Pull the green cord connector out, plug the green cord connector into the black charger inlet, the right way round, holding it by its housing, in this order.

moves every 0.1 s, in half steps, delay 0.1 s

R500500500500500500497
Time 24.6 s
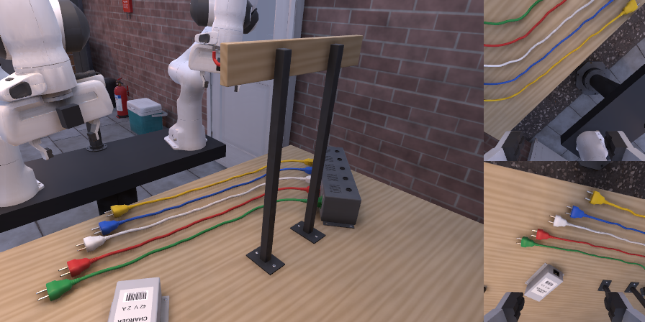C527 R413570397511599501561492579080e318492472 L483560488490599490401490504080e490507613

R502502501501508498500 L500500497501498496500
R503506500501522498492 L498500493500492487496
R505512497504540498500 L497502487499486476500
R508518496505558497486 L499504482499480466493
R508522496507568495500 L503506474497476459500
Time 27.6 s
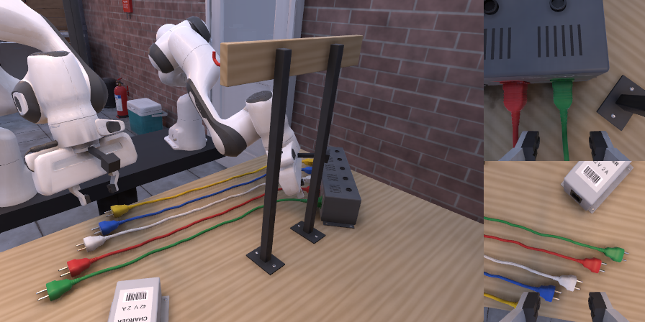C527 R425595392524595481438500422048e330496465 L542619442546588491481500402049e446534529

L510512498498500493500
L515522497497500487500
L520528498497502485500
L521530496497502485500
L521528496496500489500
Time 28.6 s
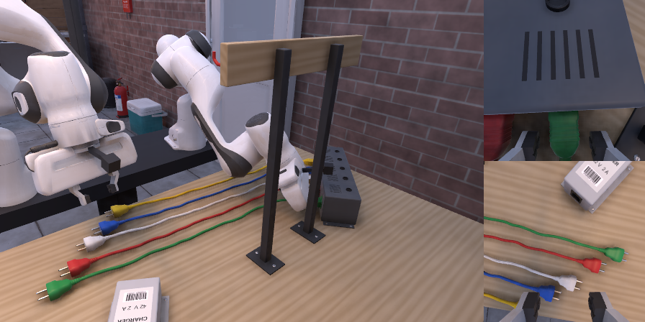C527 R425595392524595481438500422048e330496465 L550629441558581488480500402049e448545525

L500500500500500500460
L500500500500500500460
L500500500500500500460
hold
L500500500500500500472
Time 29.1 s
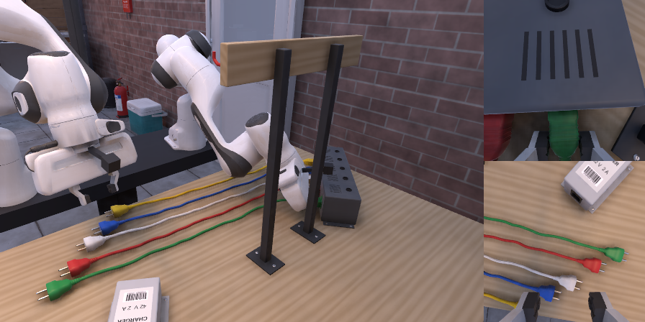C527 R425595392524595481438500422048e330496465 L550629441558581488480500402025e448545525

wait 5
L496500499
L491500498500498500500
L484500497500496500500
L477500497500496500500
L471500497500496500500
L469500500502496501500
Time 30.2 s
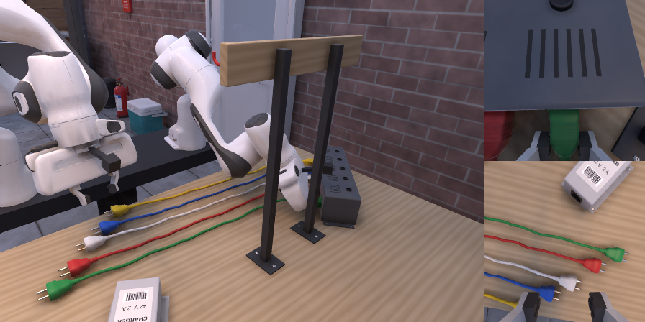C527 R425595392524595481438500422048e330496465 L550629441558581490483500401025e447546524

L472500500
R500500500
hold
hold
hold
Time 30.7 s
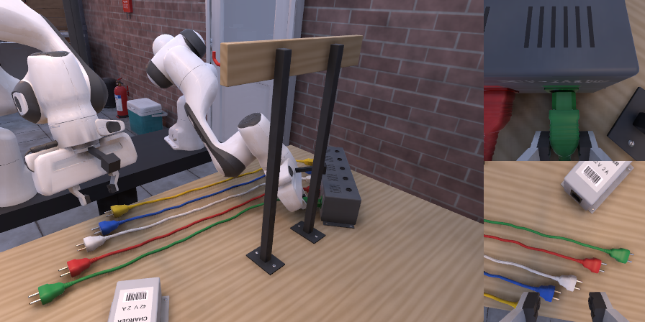C527 R425595392524595481438500422048e330496465 L546629441558581491485500401025e444545525

L485498503
L471494505e472490503
L459480500502502501500e465482508
L454468494502504504500
L444450483502508507500
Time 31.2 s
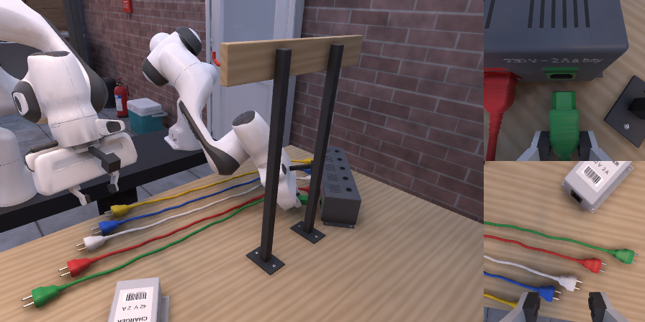C527 R425596392524595481438500422048e330496465 L539626442557581491483500401025e438540526

L432440473504512511500
L421448462506514515500
L414468454505516517500e490474515
L409488444505518517500e492492507
L408500441505518517500e498504499
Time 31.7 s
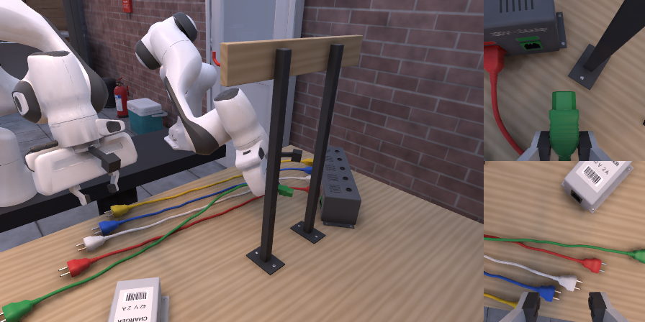C527 R425595392524595481438500422048e330496465 L521615434547587487472501404025e435532531

L414512441506518515500e501512493
L417524443504516514500e503522487
L422542450501512511500e498532483
L436558461499510507500
L457560473
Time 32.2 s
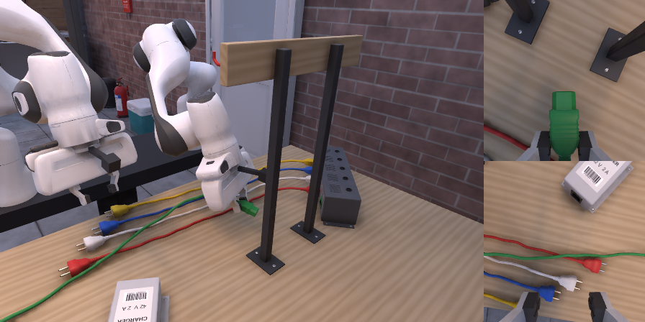C527 R425595392524595481438500422048e330496465 L498619418534593485458501409025e434536528

L474552484499502502500
L488540493
L497530497
L500516500
hold
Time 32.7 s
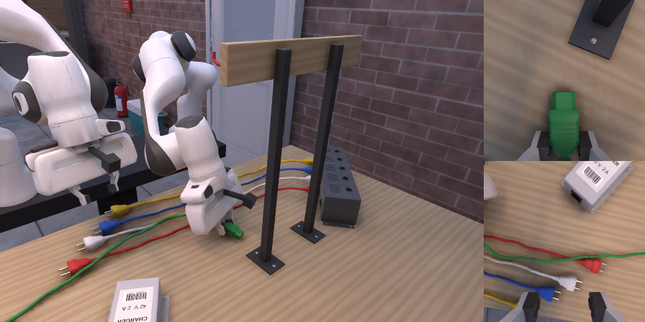C527 R425595392524595481438500422048e330496465 L491632414532593484455500411025e434544525

hold
hold
L502502501502500501523
hold
hold
hold
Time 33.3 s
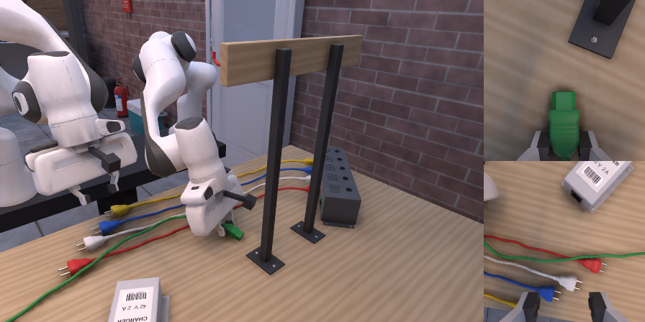C527 R425595392524595481438500422048e330496465 L491633414532593484455500411025e434544525

hold
hold
hold
hold
L493484502
R502500501 L489464507
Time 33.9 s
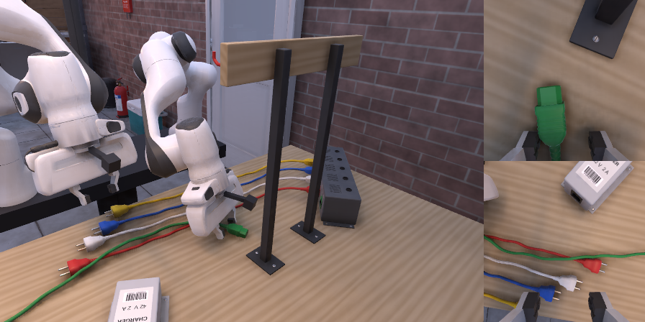C527 R425595392524595481438500422048e330496465 L491633414532594484455500411048e434544525

R515506507 L488440518500504500500
R533512514500498500500 L497432536500506500500e481436533
R555522521500494500500 L518440558500510500500e489426542
R571526527500492500500 L535456577502514501500e506424546
R587532532500492500500 L549464586503516503500e518426548
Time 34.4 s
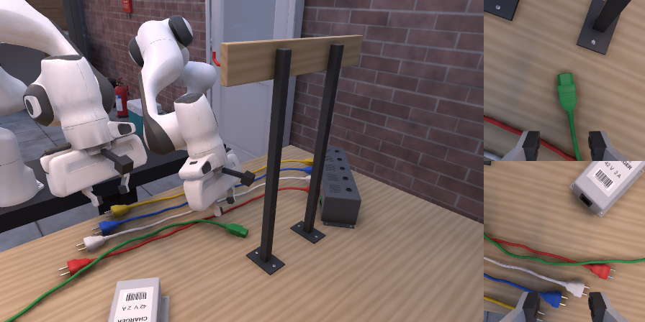C527 R431598395525595481439500421048e334498463 L490619422531593482451500413048e431530532

R589532533498492499500 L547466585503516503500e524432550
R589532533498492499500 L546466583503516503500e527438553
R590534534498492499500 L550466584503516503500
R589534533501492498500 L549464586503516503500
R589534533501490498500 L549464586503516503500
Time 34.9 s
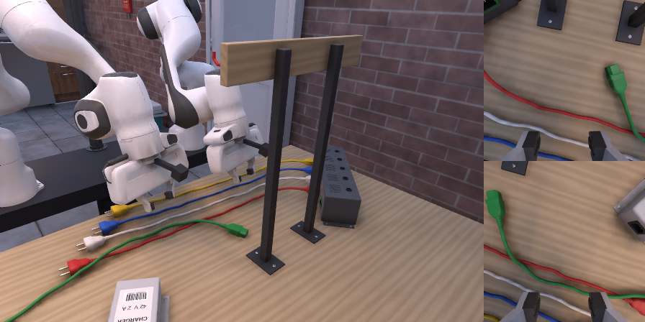C527 R455607403525595483445499416048e349507458 L503609445526594479437500422048e437512547

R590534532500490497500 L549466586503516503500
R590536532498492499500 L549464583502516501500
R584538529500492500500 L547466582502516501500e525466564
R578538524500492500500 L544468576503514503500e522472562
R559532517500494500500 L533476558504510501500
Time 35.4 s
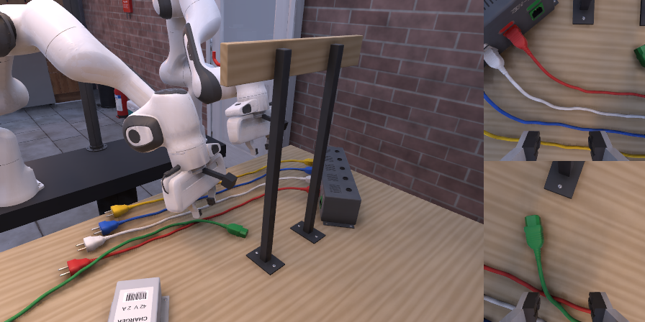C527 R479617412526596486453500412048e365522456 L516599468521595476425500433048e447499565

R540524511 L524484540503506500500
R519510505 L511492519
R506502499
L501500498
hold
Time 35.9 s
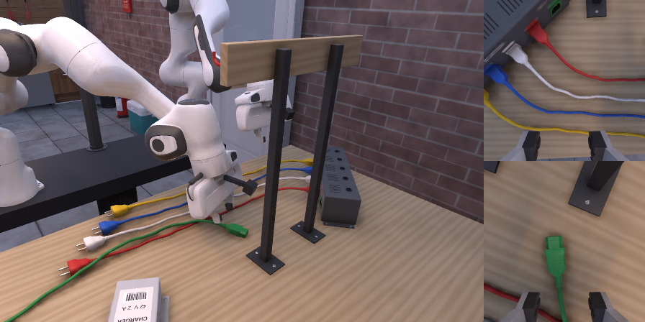C527 R489622415526596486455499411048e372531456 L521596477520595476422500438048e450496574

L502500501
hold
R506506499502496501500
R514514501502492501500
R520526501502490504500
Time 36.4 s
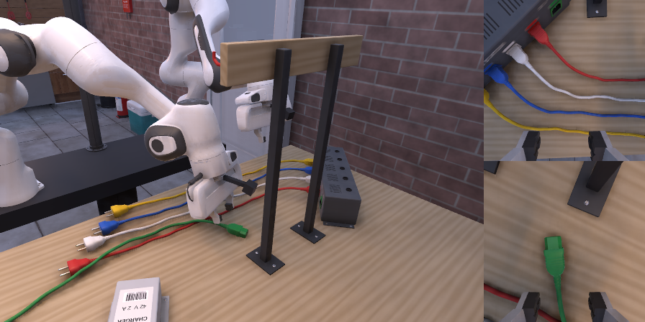C527 R489622415526596487456500410048e372531456 L521595477520595476422500438048e450496574

R526534503502488504500
R524536502500488503500
R516532500
R510526500500498500500
R508526499 L500500500
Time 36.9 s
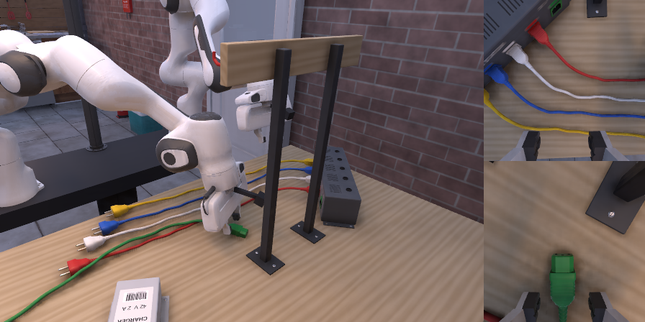C527 R495630415524597490464499407048e376542454 L521595477520595476422500438048e450496574

R506520499
hold
hold
R500500500
hold
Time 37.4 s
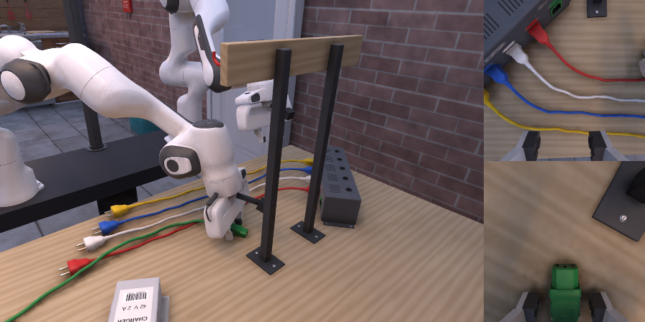C527 R496634415524597490465500406048e378545453 L521595477520595476422500438048e450496574

hold
R500500500500500500460
R500500500500500500460
R500500500500500500460
hold
R500500500500500500460
hold
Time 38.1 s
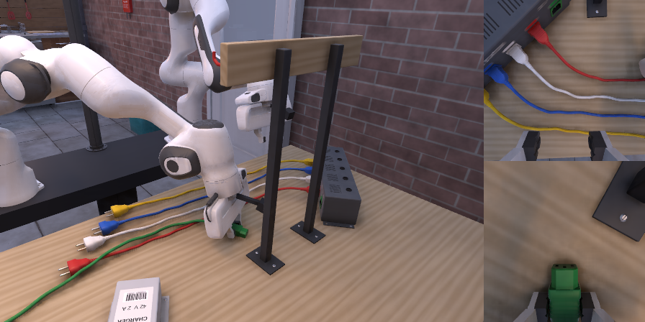C527 R496634415524597490465500406026e378545453 L521595477520595476422500438048e450496574

hold
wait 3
R497482497500502500500
R494460495500504500500
R491428492500506500500
R486412492500508500500
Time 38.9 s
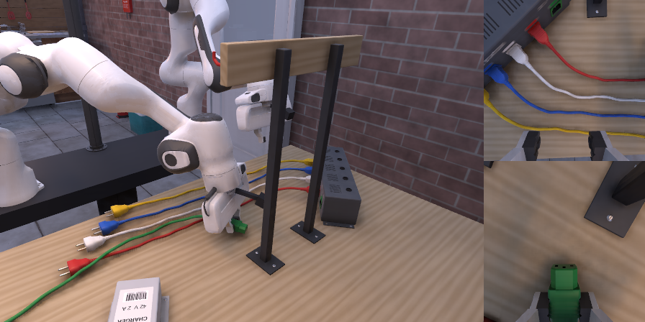C527 R495626414524596490462500407026e376540454 L521595477520595476422500438048e450496574

R480400486500510500500
R473402483500514500500
R457416473500524500500
R442436464497530500500
R434462457497534500500
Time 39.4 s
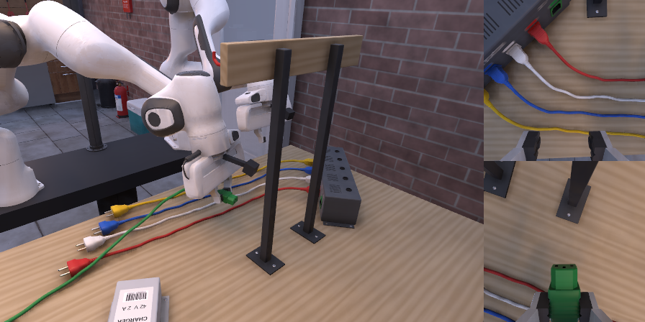C527 R487604409524596485448500415025e368526456 L521595477520595476422500438048e450496574

R431484458498536499500
R430498456498536499500
R430500456497534500500
R433504456497534500500
R434510457498536499500
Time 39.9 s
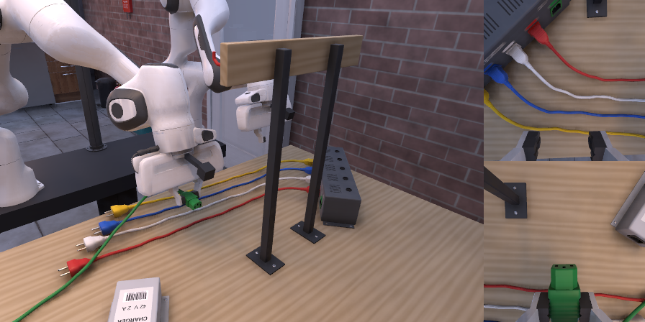C527 R468601397519595476423499437025e359514458 L521595477520595476422500438048e450496574

R436526458498536499500
R442542461497536500500
R448564466497536500500
R455578466497534500500
R462582467497530500500
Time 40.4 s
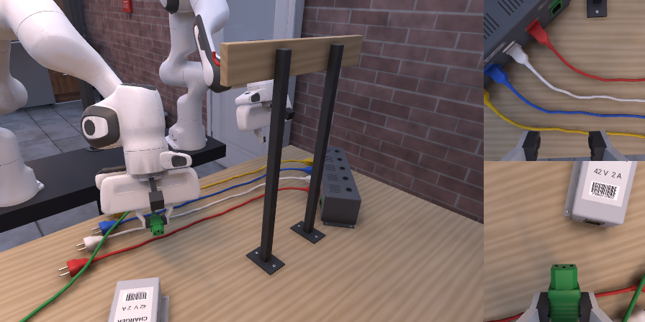C527 R451614386509595469404500470025e358514458 L521595477520595476422500438048e450496574

R473574470497524497500
R484556472498516499500
R492538468497508500500
R499524466
R503518471500500500500
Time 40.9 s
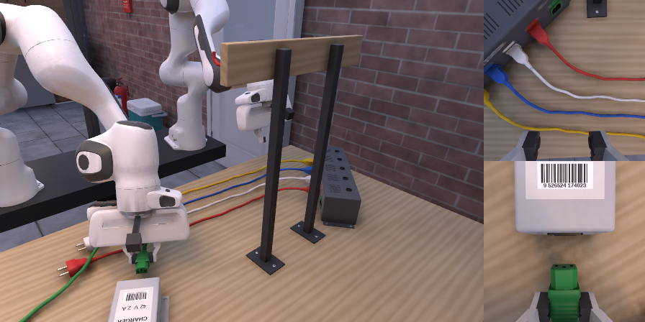C527 R447628378505594466401500484025e364521455 L521595477520595476422500438048e450496574

R504508483
R502502494
hold
hold
R499500494
